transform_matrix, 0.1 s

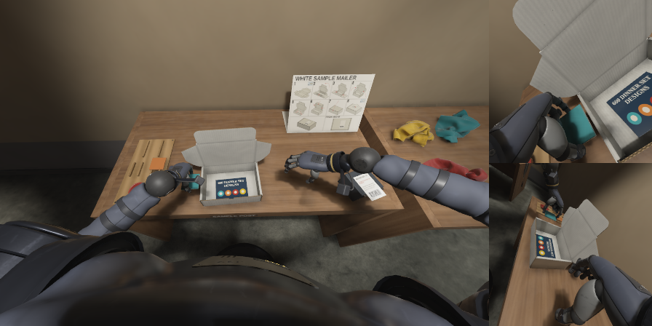R 441 -149 172, 5 13 -99, 36 92 14, 72, tips 15 3 124, 21 90 126, 4 90 126, -12 92 121, -27 93 108. L 388 275 111, 0 0 -100, -98 -19 0, 44, tips 15 -5 125, 14 -84 125, 6 -45 63, -10 -42 56, -22 -42 51. Base. Head 8 57. Camera 119 10 720, 53 8 -84, 14 -99 0
right matrix: -0.931 0.362 0.046 0.441 0.364 0.922 0.130 -0.149 0.005 0.138 -0.990 0.172; gripper: 0.072; thumb: 0.015 0.003 0.124; index: 0.021 0.090 0.126; middle: 0.004 0.090 0.126; ring: -0.012 0.092 0.121; little: -0.027 0.093 0.108
left matrix: 0.188 -0.982 0.005 0.388 -0.982 -0.188 0.001 0.275 0.000 -0.005 -1.000 0.111; gripper: 0.044; thumb: 0.015 -0.005 0.125; index: 0.014 -0.084 0.125; middle: 0.006 -0.045 0.063; ring: -0.010 -0.042 0.056; little: -0.022 -0.042 0.051
base: 0.000 0.000 0.000
head: 0.141 1.001

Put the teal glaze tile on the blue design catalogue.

right matrix: -0.931 0.361 0.046 0.441 0.364 0.922 0.131 -0.150 0.005 0.139 -0.990 0.172; middle: 0.004 0.090 0.125; little: -0.028 0.092 0.108
left matrix: 0.206 -0.979 -0.004 0.402 -0.979 -0.206 0.000 0.219 -0.001 0.004 -1.000 0.110; gripper: 0.029; thumb: 0.016 -0.029 0.123; index: 0.017 -0.064 0.123; ring: -0.011 -0.042 0.056
